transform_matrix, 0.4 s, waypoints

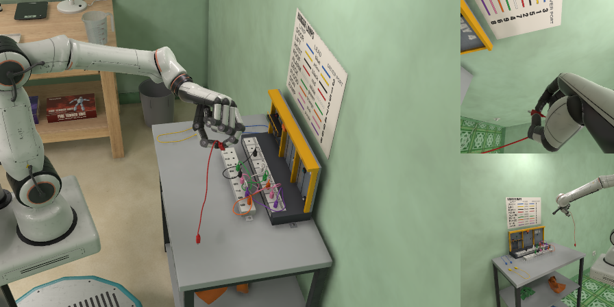R 528 -193 1194, -18 -73 -66, 77 -52 36, 0, tips 25 51 154, 26 79 156, 9 64 89, -15 61 80, -31 59 72. Base. Camera 66 -1074 2033, 37 66 -65, 89 -45 4
matrix: 0.610 0.771 -0.184 0.528 0.445 -0.525 -0.726 -0.193 -0.656 0.361 -0.663 1.194; gripper: 0.000; thumb: 0.025 0.051 0.154; index: 0.026 0.079 0.156; middle: 0.009 0.064 0.089; ring: -0.015 0.061 0.080; little: -0.031 0.059 0.072
base: 0.000 0.000 0.000

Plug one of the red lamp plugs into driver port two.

matrix: 0.296 0.955 0.005 0.524 0.546 -0.165 -0.821 -0.053 -0.783 0.246 -0.571 1.175; thumb: 0.028 0.065 0.148; index: 0.029 0.067 0.149; ring: -0.015 0.061 0.079; little: -0.030 0.059 0.072
